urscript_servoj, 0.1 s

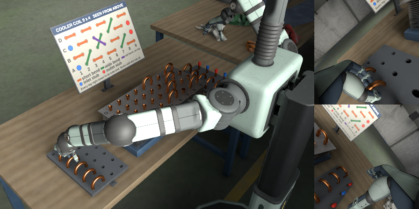R joints 140 -7 -61 116 -60 0 -15, 466 -377 1117, 0 1 -100, 100 1 0, 81, tips 13 -10 103, 18 89 104, 3 90 105, -11 90 102. L joints 107 66 35 75 14 -15 -66, 538 470 906, -2 -18 -98, -100 1 1, 20, tips 12 -3 105, 17 -34 98, 4 -35 94, -8 -27 57. Torso joints 803. Base. Camera -271 883 1838, 51 -59 -63, -75 -66 0
servoj([2.4459, -0.1256, -1.0577, 2.0196, -1.0510, -0.0039, -0.2682]) # right
rq_move(0) # right
set_thumb([0.013, -0.010, 0.103]) # right
set_index([0.018, 0.089, 0.104]) # right
set_middle([0.003, 0.090, 0.105]) # right
set_ring([-0.011, 0.090, 0.102]) # right
servoj([1.8713, 1.1538, 0.6156, 1.3029, 0.2522, -0.2631, -1.1483]) # left
rq_move(193) # left
set_thumb([0.012, -0.003, 0.105]) # left
set_index([0.017, -0.034, 0.098]) # left
set_middle([0.004, -0.035, 0.094]) # left
set_ring([-0.008, -0.027, 0.057]) # left
set_torso([0.803])
set_base([0.000, 0.000, 0.0000])

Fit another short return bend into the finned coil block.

set_thumb([0.012, -0.002, 0.105]) # left
set_index([0.017, -0.034, 0.097]) # left
set_middle([0.004, -0.034, 0.094]) # left
set_base([0.000, 0.000, -0.0004])
